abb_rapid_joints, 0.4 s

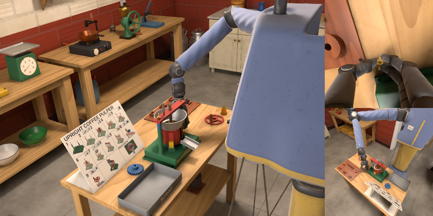R joints 86 54 -123 105 -55 -13 -23, 654 -397 14, 4 -2 -100, -94 32 -4, 7, tips 0 -16 176, 15 14 178, -15 14 177. Torso joints 800. Base. Camera -177 1094 1057, 47 -75 -47, -86 -50 -6
MoveAbsJ [86.1,53.5,-123.0,104.5,-54.6,-13.4,-22.8], vmax, fine, tool0;
g_MoveTo 7.4;
Set_thumb [0.0,-15.9,176.2];
Set_index [15.2,13.9,177.8];
Set_middle [-15.2,14.1,177.4];
Set_torso [800.3];
Set_base [0.0,0.0,0.0];

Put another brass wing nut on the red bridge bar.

MoveAbsJ [87.1,53.7,-123.6,105.2,-54.6,-13.1,-22.5], vmax, fine, tool0;
g_MoveTo 0.0;
Set_thumb [0.0,-9.0,173.6];
Set_index [15.2,7.7,175.9];
Set_middle [-15.2,8.4,175.4];
Set_base [-0.1,-0.1,0.0];
